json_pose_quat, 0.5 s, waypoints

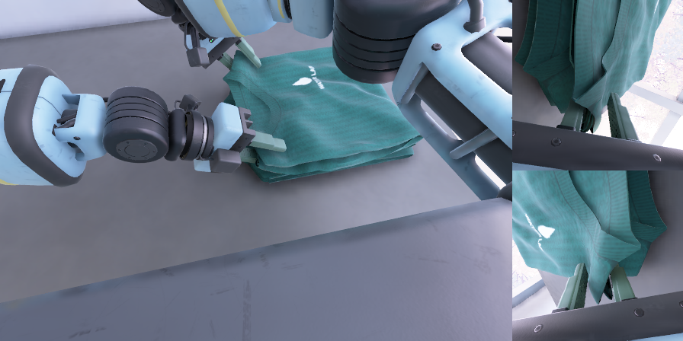R 625 -80 826, 1 -59 -81, -1 81 -59, 29. L 414 -81 819, -1 -84 -54, -1 -54 84, 29. Base. Head -12 63. Camera 215 -13 1156, 44 -9 -89, -20 -98 0
{"right": {"position": [0.625, -0.080, 0.826], "rotation": [0.003, -0.005, 0.951, -0.310], "gripper": 0.029}, "left": {"position": [0.414, -0.081, 0.819], "rotation": [0.479, 0.878, -0.004, -0.001], "gripper": 0.029}, "base": [0.000, 0.000, 0.000], "head": [-0.202, 1.100]}

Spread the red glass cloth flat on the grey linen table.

{"right": {"position": [0.624, -0.047, 0.834], "rotation": [0.002, -0.005, 0.962, -0.274], "gripper": 0.032}, "left": {"position": [0.414, -0.049, 0.825], "rotation": [0.478, 0.878, -0.003, -0.002], "gripper": 0.032}}
